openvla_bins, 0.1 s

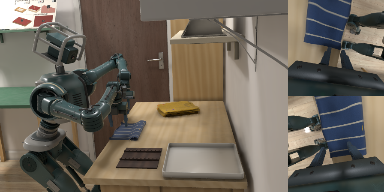R -131 148 1670, 9 91 40, 98 -2 -19, 68. L -112 92 1857, 0 100 -2, -98 1 18, 30. Base. Camera 591, -6 -97 -24

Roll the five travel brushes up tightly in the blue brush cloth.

143 125 135 124 128 129 157 142 121 133 128 128 128 69 128 128 128
